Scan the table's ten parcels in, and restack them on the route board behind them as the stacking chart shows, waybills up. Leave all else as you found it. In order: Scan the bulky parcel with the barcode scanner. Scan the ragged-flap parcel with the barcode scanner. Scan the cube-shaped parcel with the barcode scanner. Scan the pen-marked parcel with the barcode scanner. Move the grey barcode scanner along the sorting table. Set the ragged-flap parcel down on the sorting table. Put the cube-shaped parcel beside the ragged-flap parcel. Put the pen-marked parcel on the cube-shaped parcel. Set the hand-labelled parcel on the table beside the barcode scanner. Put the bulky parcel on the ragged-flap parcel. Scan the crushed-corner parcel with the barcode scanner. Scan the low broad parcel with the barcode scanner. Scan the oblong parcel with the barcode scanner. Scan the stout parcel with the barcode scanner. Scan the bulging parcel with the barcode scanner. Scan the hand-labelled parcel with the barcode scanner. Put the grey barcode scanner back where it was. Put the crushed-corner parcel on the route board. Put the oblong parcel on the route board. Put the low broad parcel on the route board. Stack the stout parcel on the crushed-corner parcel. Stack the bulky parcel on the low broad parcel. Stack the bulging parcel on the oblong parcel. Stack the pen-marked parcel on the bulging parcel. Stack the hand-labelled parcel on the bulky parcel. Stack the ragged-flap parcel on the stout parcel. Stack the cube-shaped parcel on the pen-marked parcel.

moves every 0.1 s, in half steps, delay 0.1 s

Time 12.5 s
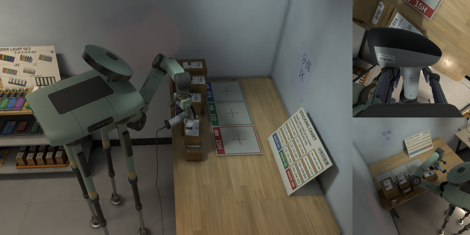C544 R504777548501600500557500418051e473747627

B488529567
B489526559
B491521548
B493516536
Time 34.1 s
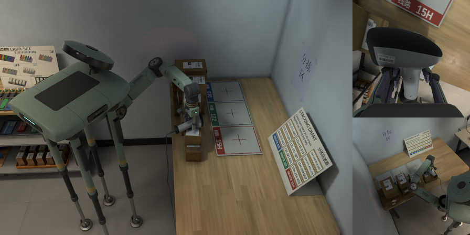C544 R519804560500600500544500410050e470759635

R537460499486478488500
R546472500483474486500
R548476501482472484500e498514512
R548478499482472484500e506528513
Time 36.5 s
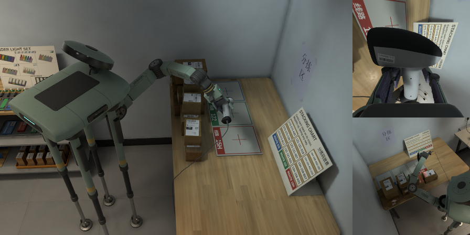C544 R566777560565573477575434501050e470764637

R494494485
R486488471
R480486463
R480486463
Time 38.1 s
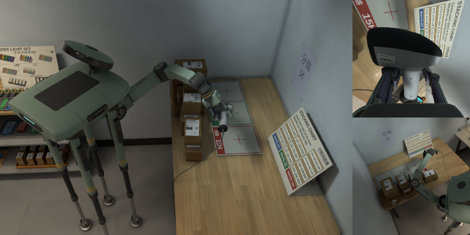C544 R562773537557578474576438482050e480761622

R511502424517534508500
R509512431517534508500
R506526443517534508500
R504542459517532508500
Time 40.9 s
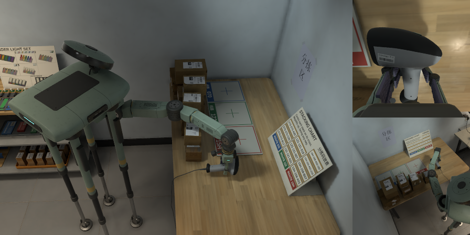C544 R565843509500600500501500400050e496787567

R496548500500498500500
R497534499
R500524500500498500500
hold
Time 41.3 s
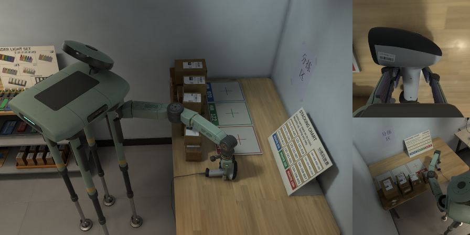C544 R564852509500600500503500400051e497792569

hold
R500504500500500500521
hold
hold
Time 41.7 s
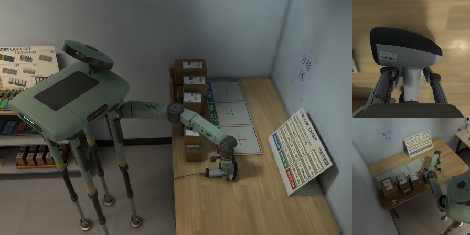C544 R564853509500600500503500400056e497793569

hold
hold
hold
hold
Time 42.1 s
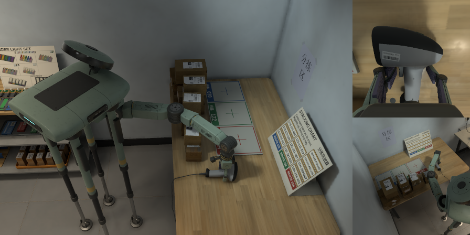C544 R564853509500600500503500400072e497793569

hold
hold
hold
hold
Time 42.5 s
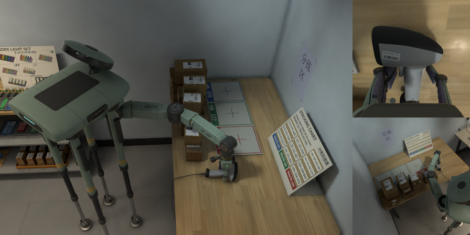C544 R564853509500600500503500400072e497793569

R500476500
R500450500
R500432500
R498430501500500500540
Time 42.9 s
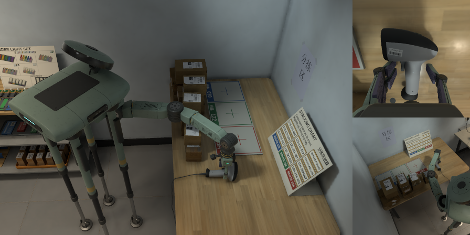C544 R564846509500600500503500400072e497790568

R496416511500500500540
R494406527499500498540
R487406547500500496540
R483414562500500496538
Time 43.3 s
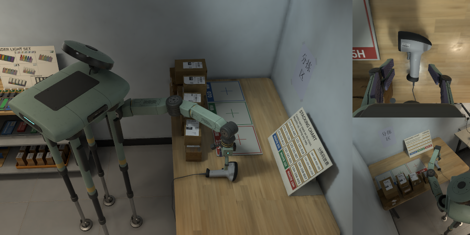C544 R563827513502600500503500400086e496781571

R483414568500500496500e492462573
R482416569500500496500
R481418567500500496500
R482416569500500496500
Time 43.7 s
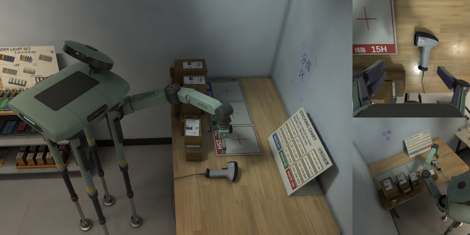C544 R559809527506600500503500400119e495772587

R482416569500500496500
R483418568500498496500
R481422573500498496500
R479430579500500496500
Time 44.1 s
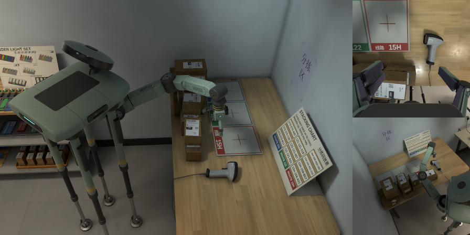C544 R555790542511599500504500400120e489763600

R477446588500500496500
R474464598502500495500
R472482603502500495500
R471494606500500496500
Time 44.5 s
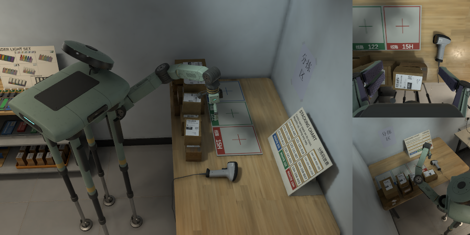C544 R550780562516599501503500400120e482757615

R472500608500500496500
R472502608500500496500
R471500606500500496500
R471500606500498496500e446520567
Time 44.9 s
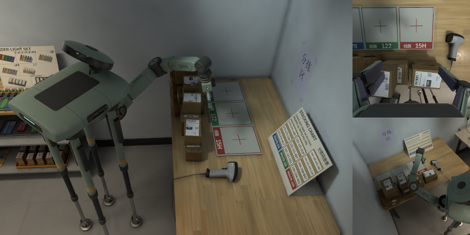C544 R544780585520598500503500400120e470759634

R472500608500498496500e446522562
R471500606501500497500
R470500608502500495500
R471500606502500495500e429508548
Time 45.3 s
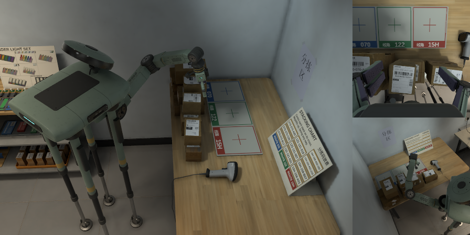C544 R538780609524597501504500400120e458763648

R472500603500500496500e425494539
R472500603500500496500
R471500606500498496500
R472502603500498496500
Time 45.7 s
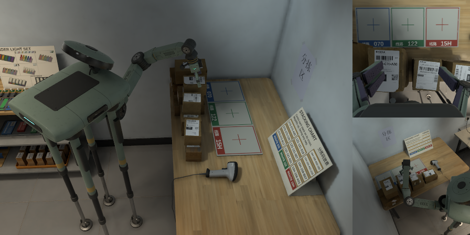C544 R532780631528596501504500400120e442764658

R478500581500500496500
R485500556501500497500
R491500530
R498500510
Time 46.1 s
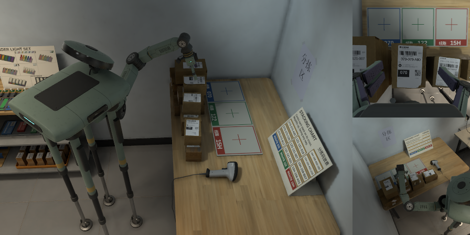C544 R528780647531595501504499400120e433768663

hold
hold
R502526499
R504552500
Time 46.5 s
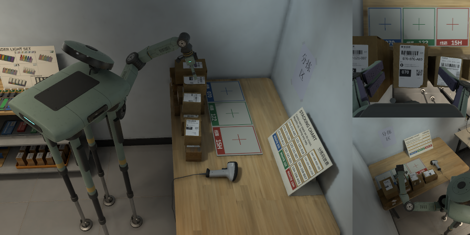C544 R528780648531595501504500400120e433768663

R503562503
R503552501
R500544500
R500538500
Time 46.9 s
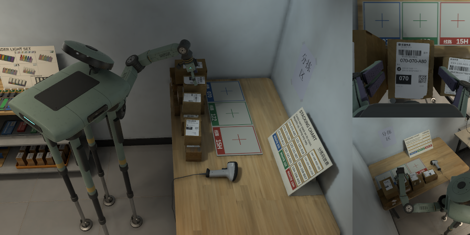C544 R528792648530595501504500400120e431774665

R500536500
R500530500
R500518500
hold
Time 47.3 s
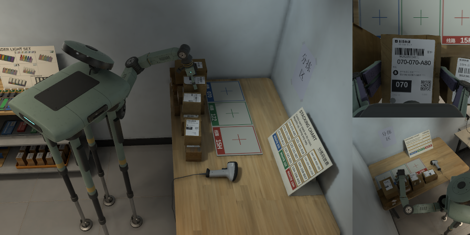C544 R528799648530595501504500400120e430778667

hold
R500500500502500499487
hold
R500500500500500500500
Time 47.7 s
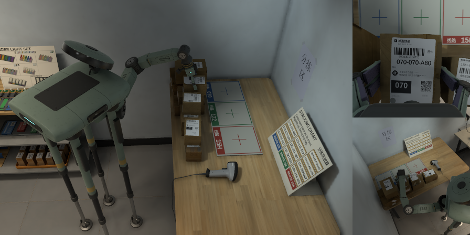C544 R528800648531595502504501400118e429779667

hold
hold
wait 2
R500502500500500500494
hold
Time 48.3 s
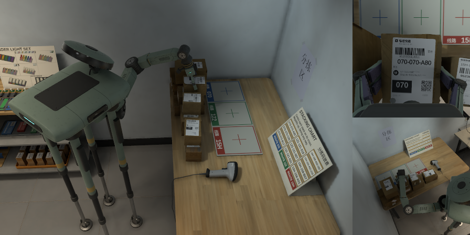C544 R528800648531595502504500400111e429779667

hold
hold
hold
R502486499
R502470499
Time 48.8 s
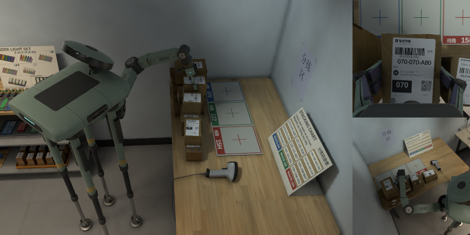C544 R528799648531595502504500400111e430778666

R499448498
R497434499
R500418500
R500414500
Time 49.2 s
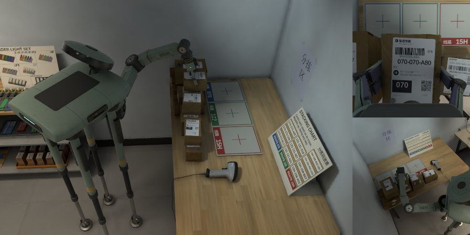C544 R528788648531595502504500400111e431773665

R500426500
R500446500
R500472500
hold
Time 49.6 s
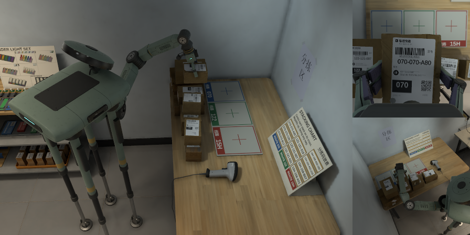C544 R528774648531595502504500400111e434764661

hold
hold
B501499497
B502497489
B505495477
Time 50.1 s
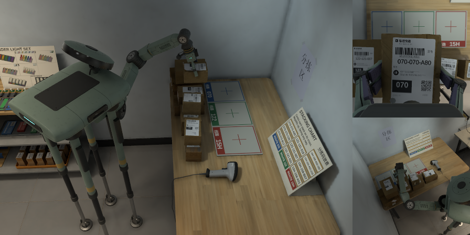C544 R529773648531595502504500400111e435763661

B508492465
B510490455
B511488446
B513486437
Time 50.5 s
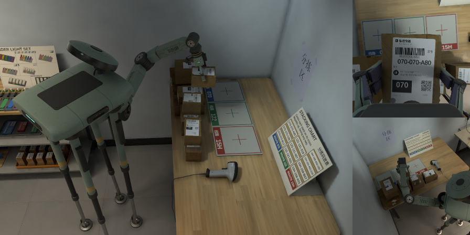C544 R543774633531595499494500400111e451763655

R499498498500500500500 B514484432
R500500500 B515483428
B515483427
B516483424
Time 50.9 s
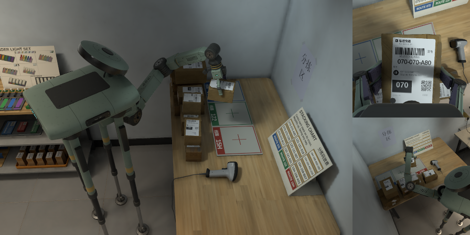C544 R568774597530595492474500403111e482763637

B515484428
B514484430
B513485435
B511488445
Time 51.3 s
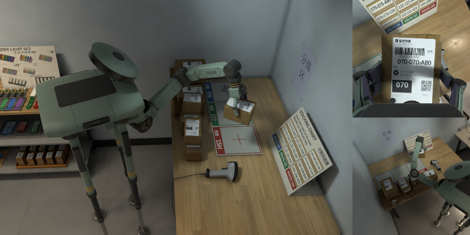C544 R587774553527595486453500411111e512764611

B510490453
B508492464
B506494475
B503497486
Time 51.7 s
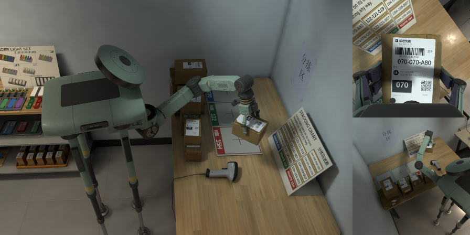C544 R593774522525595482441500419111e527763591

hold
hold
hold
hold
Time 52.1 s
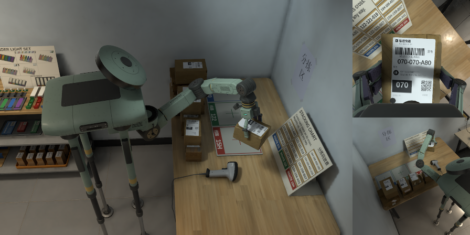C544 R594774517525595481439500421111e530764587

hold
hold
R498514481500496500500
R498530460500490500500
R497546438500484500500
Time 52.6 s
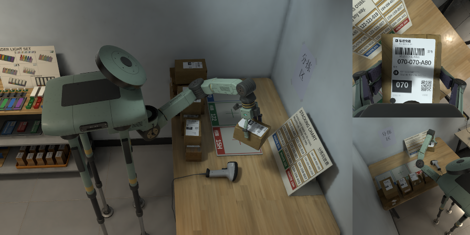C544 R594775516525595482440500420111e530764587

R497554427500482500500
R496558419500480500500
R498560418500480500500
R496558419499480498500
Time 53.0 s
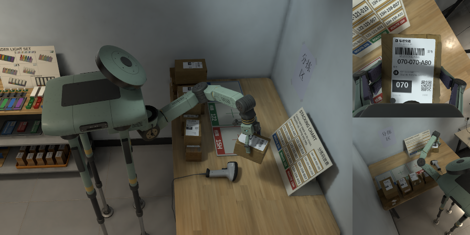C544 R593788498527595486453500412111e536766577

R496560419499480498500
R497560421500480500500
R497560421498480501500
R496560419498480501500
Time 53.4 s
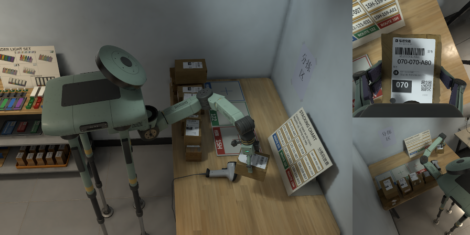C544 R593800483529595490466501406111e540768568

R497558421499480498500e522522430
R497560416499480498500
R498560418500482500500
R496558419500480500500
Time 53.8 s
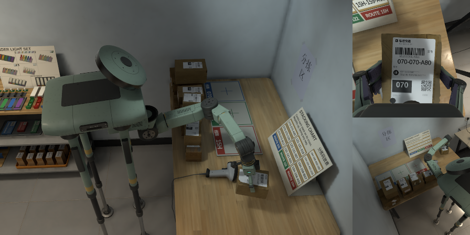C544 R592814465530595495481501402111e545772552

R496558419499480498500
R497558421499480498500
R496556425499482498500
R497546438499486498500
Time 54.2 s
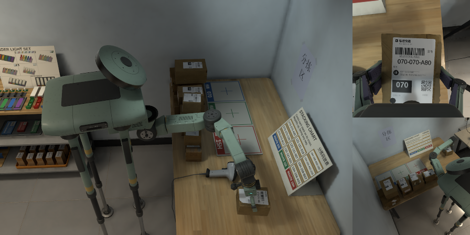C544 R591827448531595500496501400111e546777534

R497530458499490498500
R499514478498494501500
hold
hold
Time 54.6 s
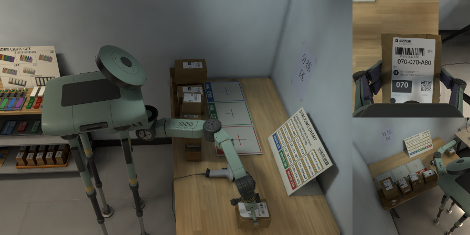C544 R591834438531595502505501400111e545781523

hold
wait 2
R499496503
hold
hold
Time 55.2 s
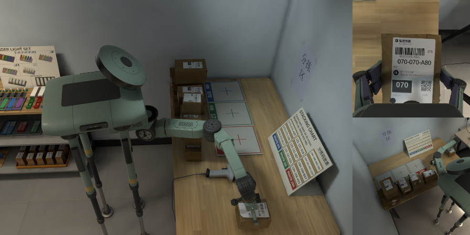C544 R591834438531595502505500400111e545781523

hold
R499518498
R498534496502500499500
R498536496
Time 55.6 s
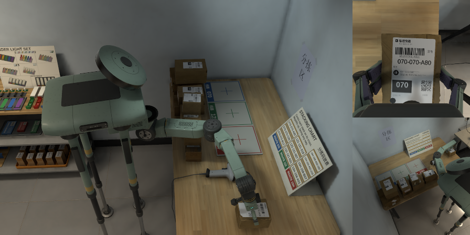C544 R591835438531595502505500400111e545782523

R497524497
R497518499
R500514500
hold
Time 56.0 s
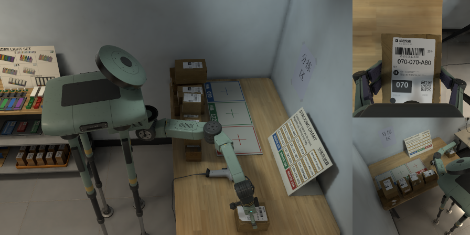C544 R590842437531595502505501400111e545785522

R500500500
hold
hold
R500500500500500500510
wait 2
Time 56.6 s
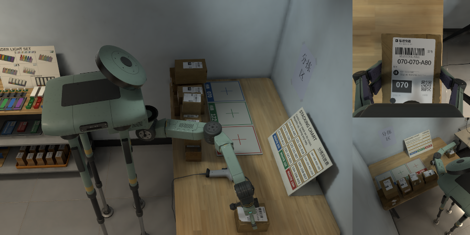C544 R590843437531595502505501400111e545785522

hold
hold
hold
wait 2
R500478500
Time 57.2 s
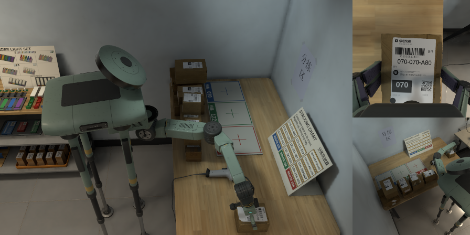C544 R590843437531595502505501400120e545785522

R499452503
R498432505
R495428513
R482442545e504474546
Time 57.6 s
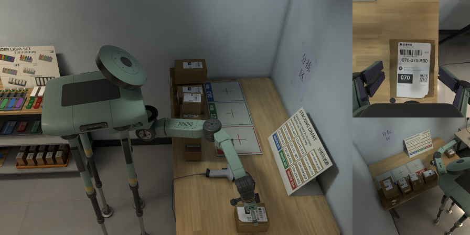C544 R590830439531595502505501400120e545779524

R469458576e508482586
R464472594
R463476596
R462476599
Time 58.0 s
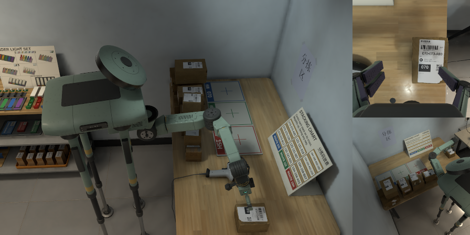C544 R584823454532595502504500400120e546776538

R460480600501502502500
R462480599
R462478599
R461478597e472498592
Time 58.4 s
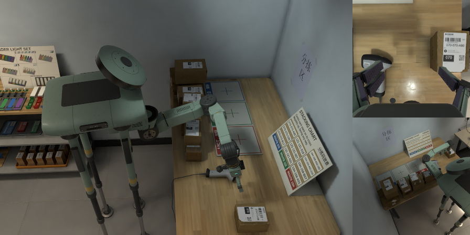C544 R576819476532595501503500400120e543772561

R460480600
R462480599
R462480599501502502500
R461480597
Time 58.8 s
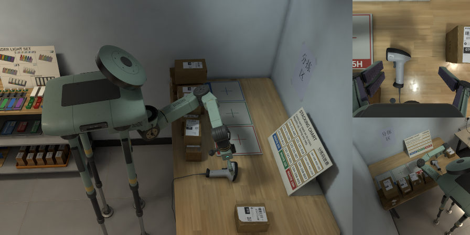C544 R566813499532595501503500400120e533771587

R460478600
R460478600e422484588
R462480599e414484583
R462478599e414502578
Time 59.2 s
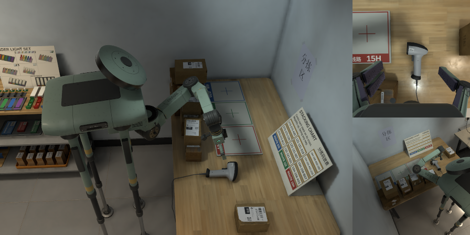C544 R559809518532595501502500400120e522771601

R462478599501502502500e404498571
R463480596e394492567
R460478600e395508560
R461478597e393510550
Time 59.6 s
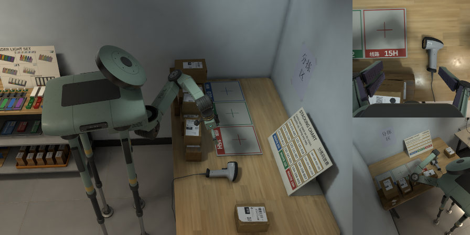C544 R550804540532595501501500400120e500770618

R463480596e385504542
R463480596501500502500e389512535
R462478599e380506525
R462478599501502502500e388514518
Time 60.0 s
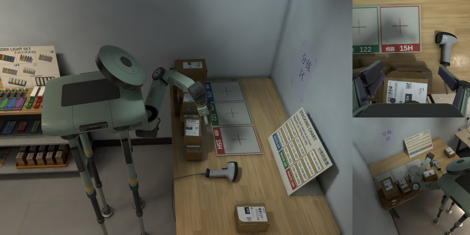C544 R542800561532595500501500400120e476773628

R461478597e390510508
R463480596e398508500
R463478596e416516497
R462478599e424524495
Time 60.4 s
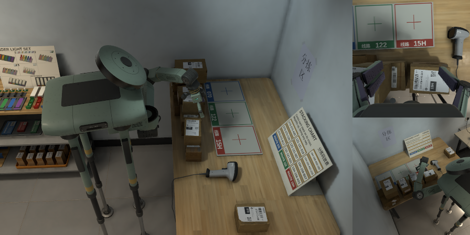C544 R534795582531595500500500400120e452775630

R463478596500500500500e420506486
R463478596e428500483
R463480592501500502500e449506487
R471486575
